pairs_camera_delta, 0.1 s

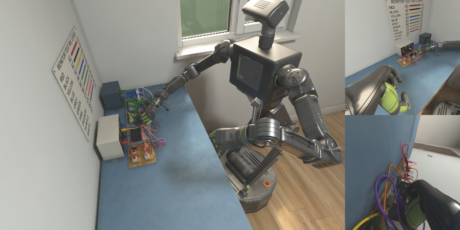R -196 48 1283, -82 55 19, 20 57 -80, 8, tips 18 31 107, 18 61 108, 7 46 62, -10 43 56, -22 42 51. L 198 96 807, 14 34 93, 99 3 -16, 15, tips 17 -26 106, 17 -68 108, 7 -44 74, -10 -40 66, -22 -39 60. Base. Camera 898, -9 -76 -65

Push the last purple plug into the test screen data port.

R: position x=+0 y=+2 z=+1 grip=-8 thumb thumb_x=+0 thumb_y=+10 thumb_z=-5 index index_x=+2 index_y=-12 index_z=-7 middle middle_x=+0 middle_y=+0 middle_z=+0 ring ring_x=+0 ring_y=+0 ring_z=+0 little little_x=+0 little_y=+0 little_z=+0 | L: position x=+0 y=+0 z=+0 rotation rx=+0.0 ry=-0.1 rz=+0.0 grip=+1 thumb thumb_x=+0 thumb_y=+1 thumb_z=+0 index index_x=+0 index_y=+0 index_z=+0 middle middle_x=+0 middle_y=+0 middle_z=+0 ring ring_x=+0 ring_y=+0 ring_z=+0 little little_x=+0 little_y=+0 little_z=+0 | base forward=+0 left=+0 turn_left=+0.0
